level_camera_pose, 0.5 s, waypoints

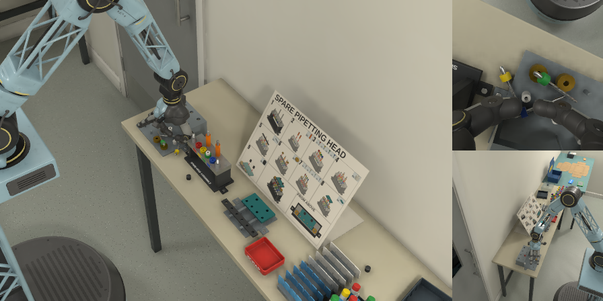R -176 1474 1465, -3 100 2, -82 -3 57, 13, tips 0 -20 158, 30 125 157, 0 17 160, -30 125 157. Base. Camera 1509, 0 72 69, 100 0 0
R456868616497600502418497557013t500500500i500500500m500500500r500500500 B500500500

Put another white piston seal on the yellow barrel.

R456873617497600502418497557014t500499500
